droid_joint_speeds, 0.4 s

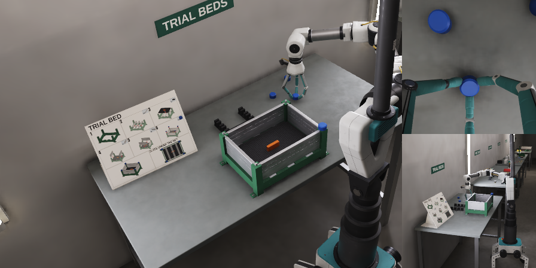R joints 100 52 -104 84 -85 82 -33, 587 -279 23, 0 0 -100, -43 -90 0, 27, tips 0 -19 197, 17 11 198, -16 11 198. Torso joints 307. Base. Camera -549 1071 1368, 63 -42 -66, -65 -75 -14

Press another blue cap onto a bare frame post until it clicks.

[0.31, -0.06, 0.07, 0.17, 0.17, 0.30, 0.23, 0.76, 0.000, 0.000, 0.000, 0.000, 0.000, 0.000, 0.000, 0.000, 0.000, -0.001, 0.000, 0.000, 0.000]
